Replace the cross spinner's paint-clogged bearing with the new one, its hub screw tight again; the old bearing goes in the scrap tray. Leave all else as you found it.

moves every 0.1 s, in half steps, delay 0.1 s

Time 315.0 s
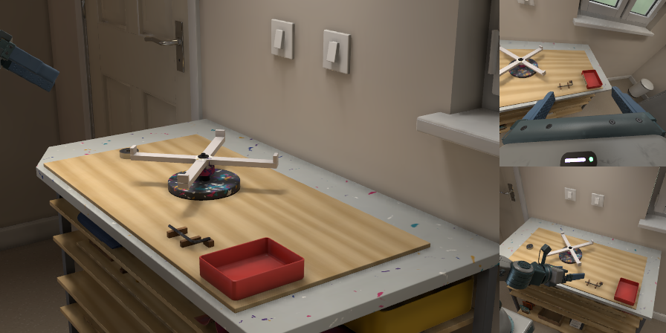C519 R422567549583555508530467410110e309505595

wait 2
R504502501504500501500
R509506503508498501500
R516508503510496501500
R522510503515494501500e524486460
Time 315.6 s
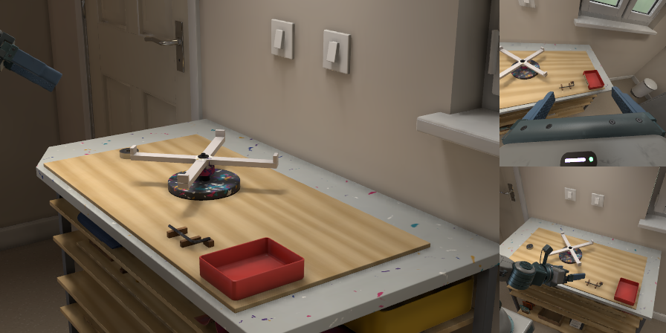C519 R423567550583555510531470410110e310504594

R528514505516490501500e530484449
R532520507518490502500e542482445
R537526508520490505500e555482443
R544530508520488505500e567484440
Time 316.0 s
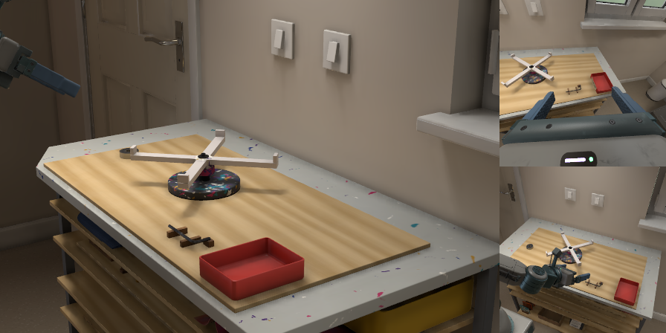C519 R430571551581554523537483409110e317501584

R550538509520488505500e579490442
R553546512519490506500e591494449
R554554516519490506500e601498458
R554560516516490508500e608506467
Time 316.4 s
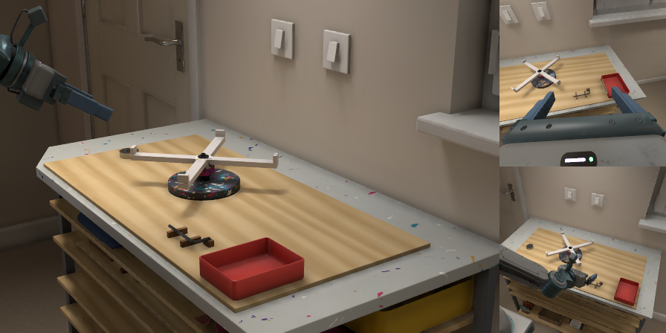C519 R439578553577553536545496411110e333499572

R553566518512490508500e613514479
R554570522508490509500e614520494
R551572524504490508500e614526507
R547572522499490508500e609532520
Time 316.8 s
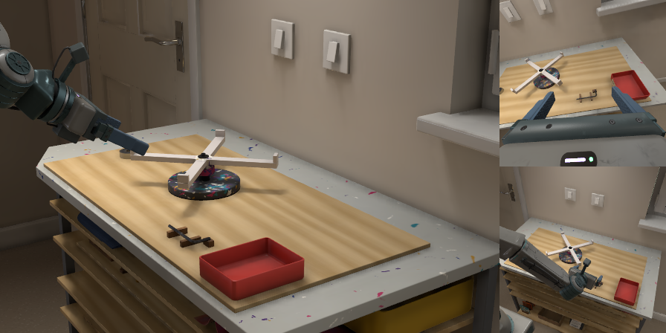C519 R452594557569554548552508415110e357501568

R543570523497492508500e601536532
R538566526494492504500e593540542
R533562526492490504500e583542549
R531554525490490503500e571544552
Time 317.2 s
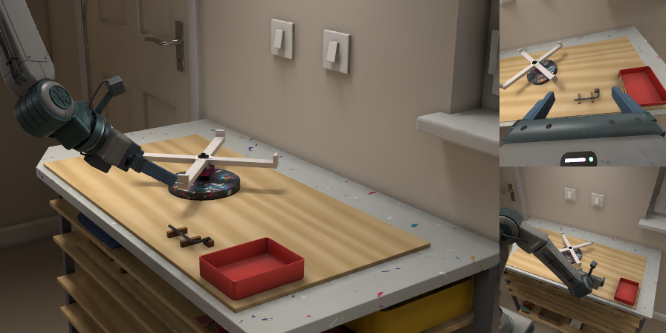C519 R461608562563558551557509419110e379509574

R528548524489490502500e558542553
R522540522489490501500e547538550
R517532518490492499500e538534544
R514524515492494499500e527528539
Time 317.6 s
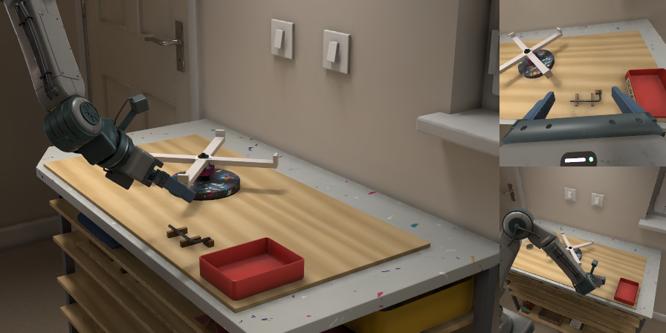C519 R466618567558563551563504423110e393518585

R511518512494494500500e519522530
R508512509496496499500e513514519
hold
hold
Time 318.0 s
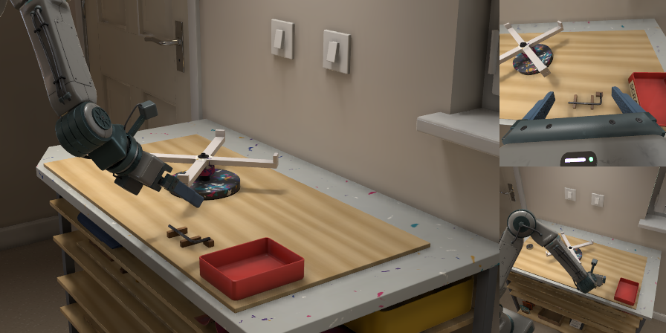C519 R468621569557565550566500425110e397523591

hold
R507524504500510500497
R512552508500518500496
R512576508500518500500
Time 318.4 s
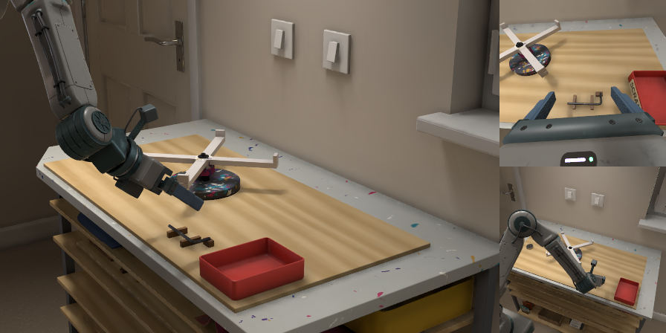C519 R469624570560565548562500422106e398523592

R509584505500514500500e549554519
R504572501e544552513
R501550503e532538507
R500524500
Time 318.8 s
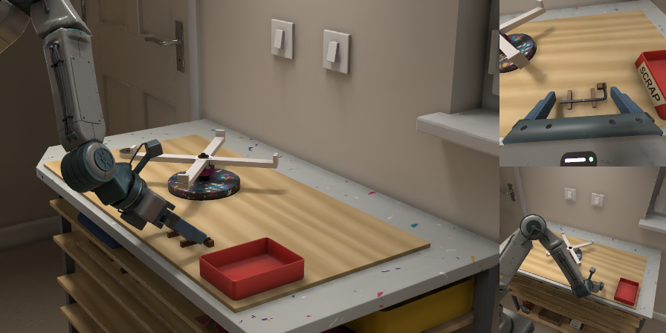C519 R471640571563565543556500417106e407533595

R499508497
hold
hold
R500500500500500500478
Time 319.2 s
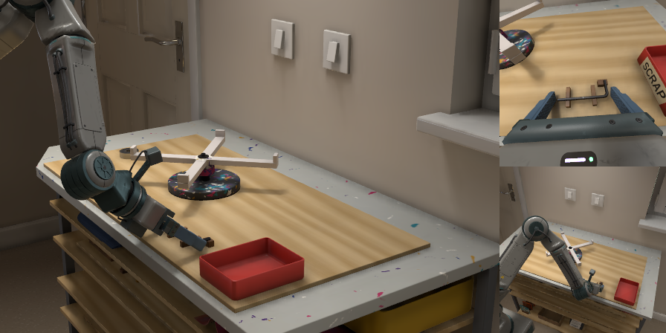C519 R471642571563565543556500417106e409536595

hold
hold
hold
R500496500
R500480500
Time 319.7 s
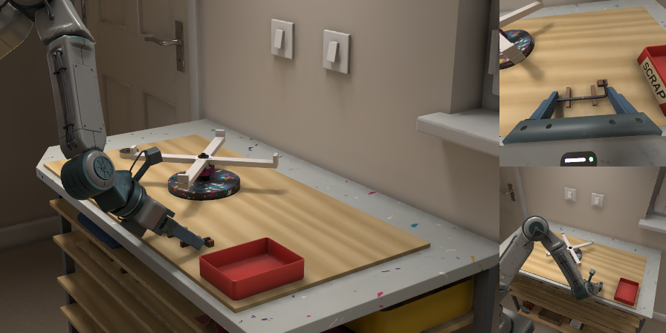C519 R471642571563565543556500417094e409536595

R501458503497500501500
R500432513490494503500
R496418530480484504500
R493432557459470507500e413442551
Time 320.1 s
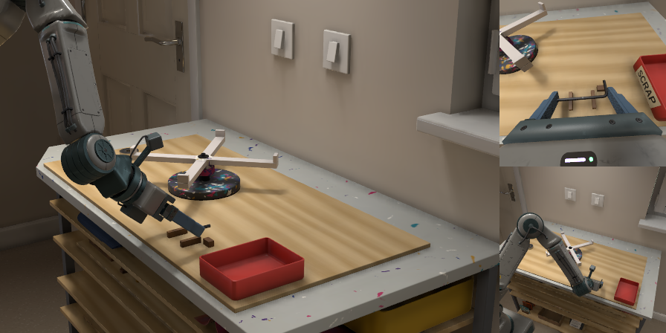C519 R471636571562566542556499417094e403529596

R489458581441458512500e413462576
R489474594430450512500e420480587
R490480592430450512500e428500594
R491482590430450512500e437524605
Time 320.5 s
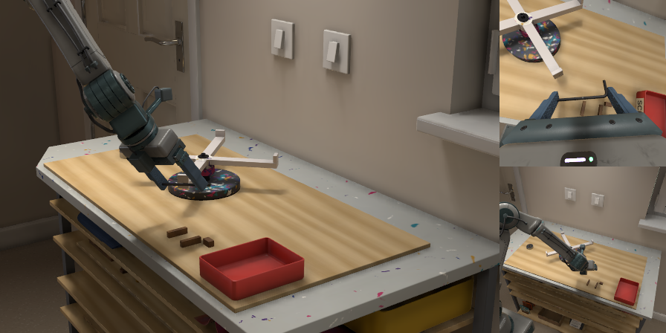C519 R469624584548582531575479438094e385520610

R493484590430450512500e440546619
R491482590430450512500e442564622
R491482588430450512500e444578616
R492480586430450512500
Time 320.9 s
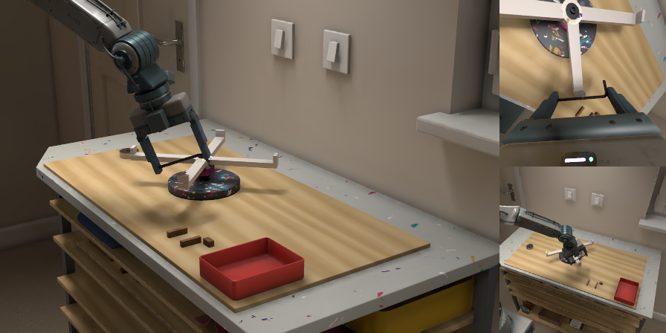C519 R467619605533594496594467491094e372528633

R492478586430450514500
R495478583432452513500
R497482577437456510500
R497500558453466509500
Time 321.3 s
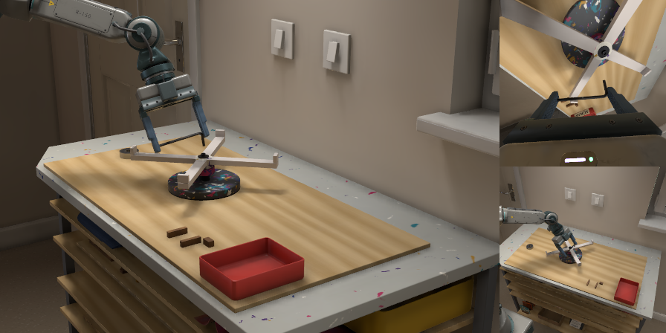C519 R466614623532586461591484539094e361546652

R499514535470478507500
R501516515486490504500
hold
hold
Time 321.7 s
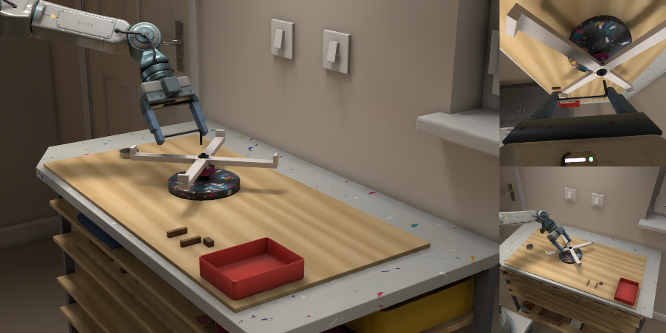C519 R466615632536576446583500556094e358556659

hold
hold
R504502493503500499500
R506504487
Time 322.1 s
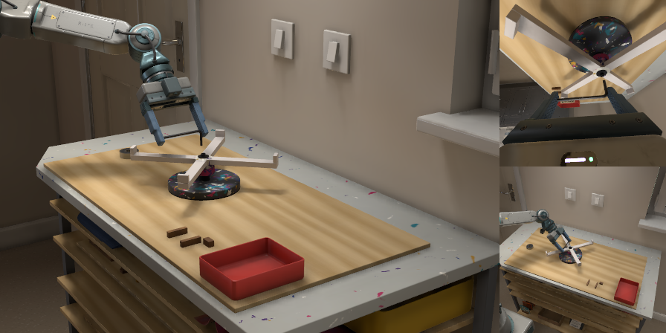C519 R466615632536576446583501556094e358556659

R506508489
R501512496
R501514498
R501514498
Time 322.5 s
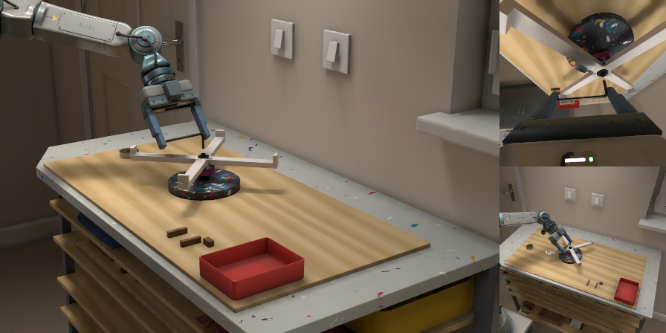C519 R467617630537576447583500556094e359556659

R500512500
R500510500
R500510500
R501508498
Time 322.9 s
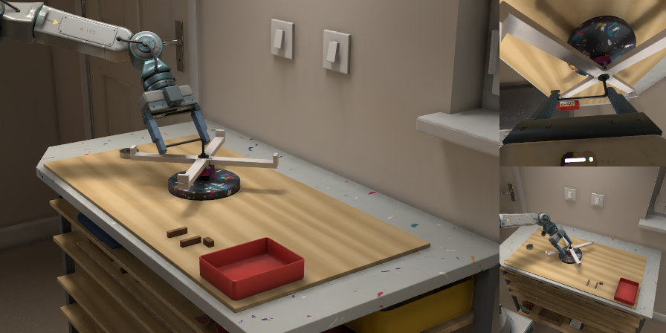C519 R467619630537576447583500556094e359557659

R501506498500502500500
hold
hold
R503502497499494502500
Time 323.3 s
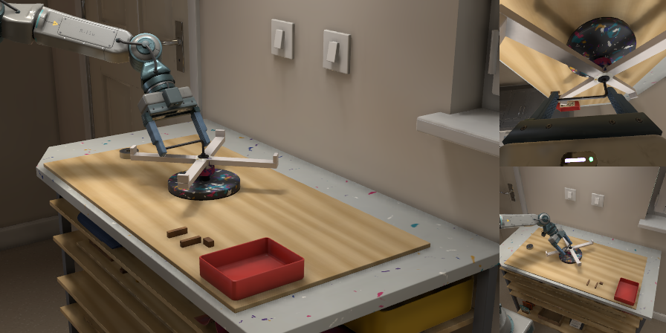C519 R467620631537576447583499556094e359558659

R504502495499488502500
R506502494500480500500
R507502492500474500500
R510502491498468499500
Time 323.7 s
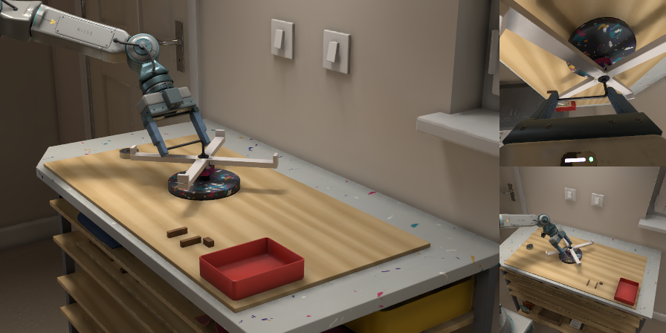C519 R467620630541576450578499562094e358555658

R511500491498462499500
R514500490500458500500
R516500491499456502500
R518498491499454502500
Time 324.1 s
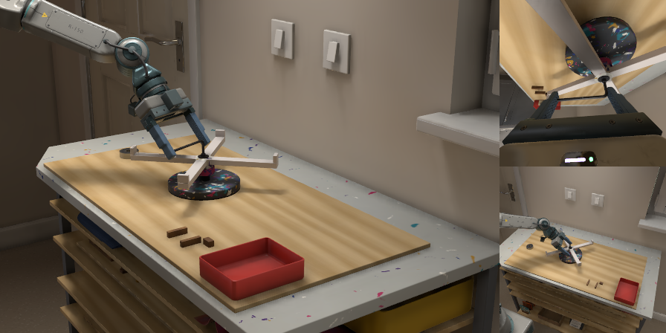C519 R469621628551576460563499578094e356546654

R518500491500454500500
R520500492500454500500
R520500492500454500500
R516500495498458499500
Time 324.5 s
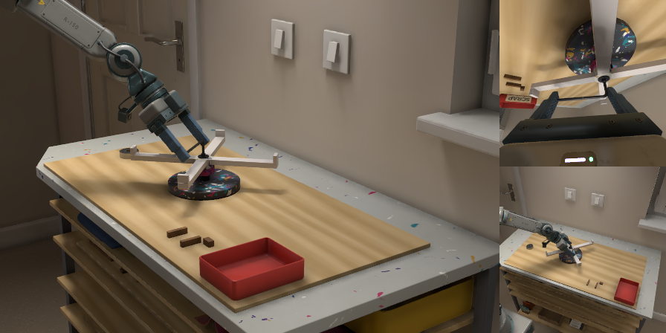C519 R473621627562576482529499596094e363530639

R515500494498464499500
R512500496497472501500
R510498497497478501500
R506498496498488499500
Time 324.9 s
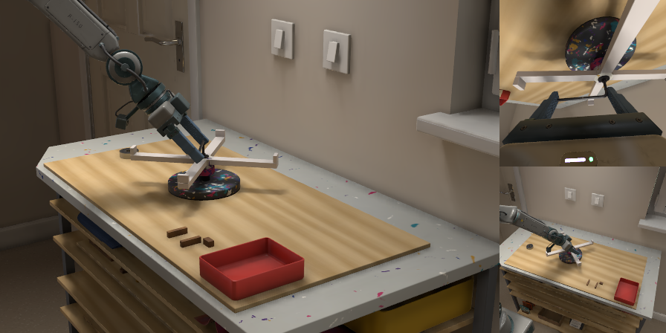C519 R476621627565576500502498600094e372519621

hold
R501498496
hold
R501496496
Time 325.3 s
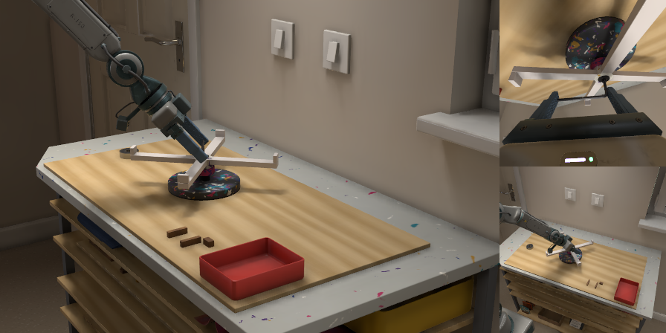C519 R477621627565576503496499600094e374518617

R501480496
R500460494502504501500
R499446483513514505500
R497448472528528510500
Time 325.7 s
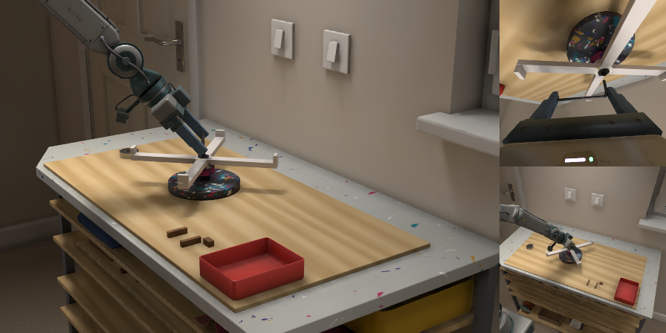C519 R477617626565576503497499600094e372516616

R495466454544544515500
R492490442555554519500
R491502438559558520500
R493502439559560520500e514486435
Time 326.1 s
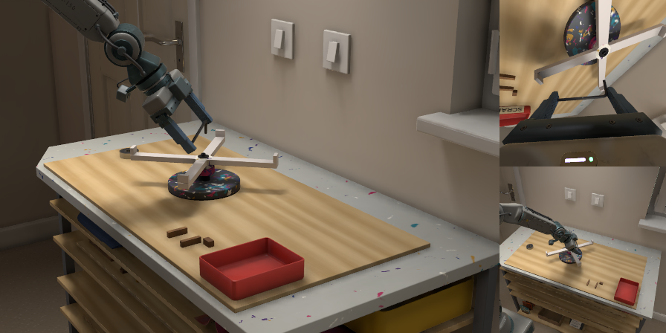C519 R475610616558581509533467588094e372511604

R491500440559560520500e512488441
R492502442559558520500e511490443
R493500439559558520500
R493500439559558520500
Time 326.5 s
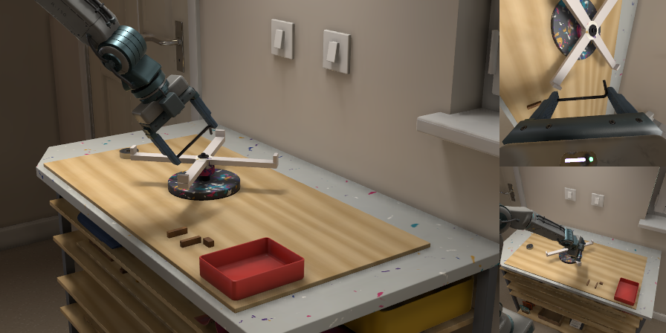C519 R474610605553583519566446552094e374508591

R492498442559560520500
R495498441559560520500
R495500439559558520500
R497500440559558520500
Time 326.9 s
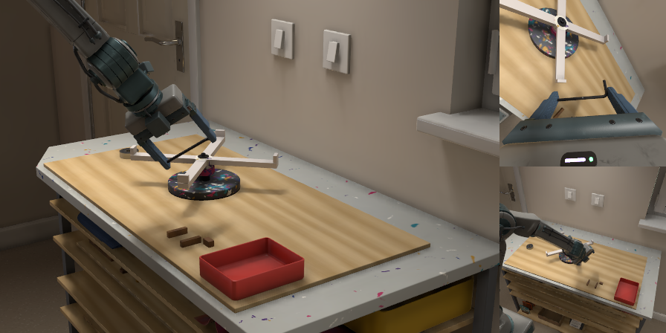C519 R472610591552578533585449486094e376507582

R496500437559558520500
R495506439557558519500
R497534442555558519500
R497566446549552517500
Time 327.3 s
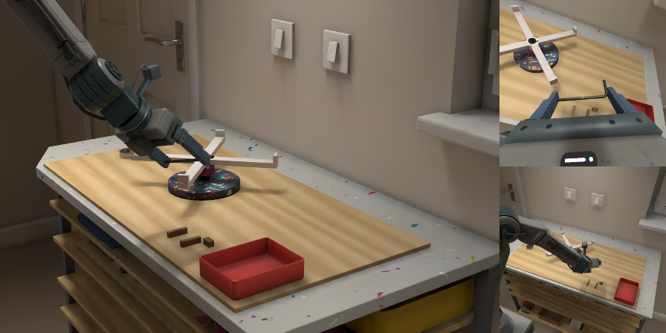C519 R471611578558570542573479434094e378508576

R498594461535536510500
R499604478517518506500
R498592493506506502500
R498566499502502501500
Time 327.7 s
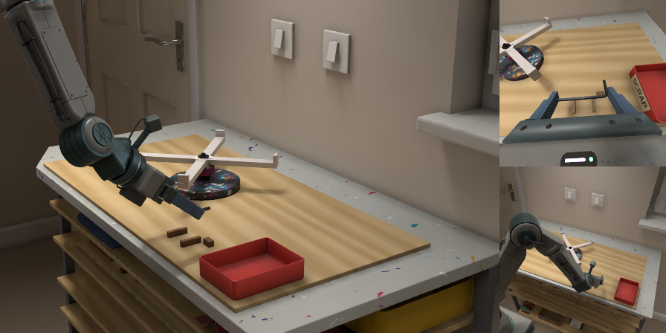C519 R471628572563565543557500418094e393517571

R497534501
hold
R500500500
hold
R500502500
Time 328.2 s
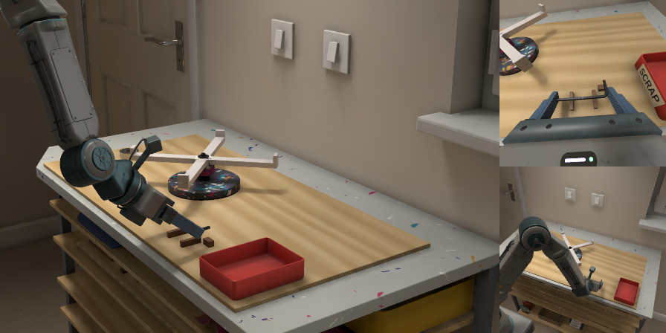C519 R471637572563565543556501417094e399522570

R500512500
R500522500498498499500
R500524500
R500520500
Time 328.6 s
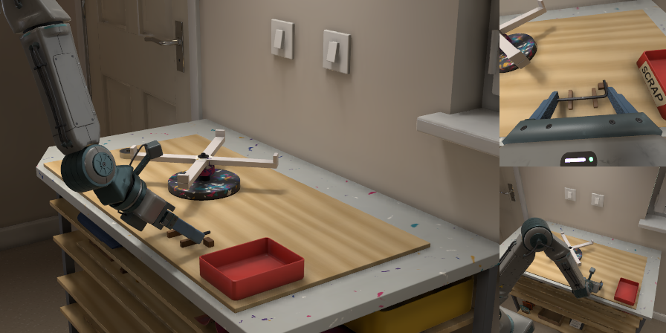C519 R471640572563565543557500418094e401524570

R500512500
hold
hold
R500500500499498502510
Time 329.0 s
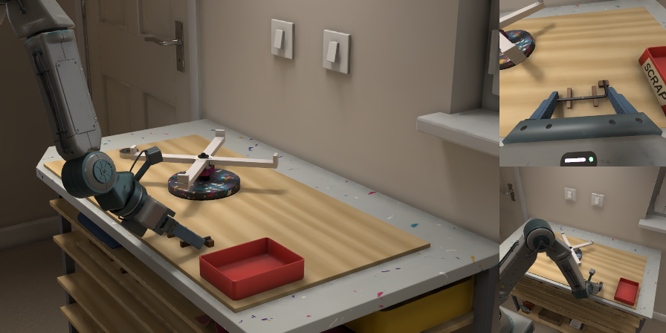C519 R471642572563565543557499418094e403526570

hold
R500500500
hold
R500496500
R500472500
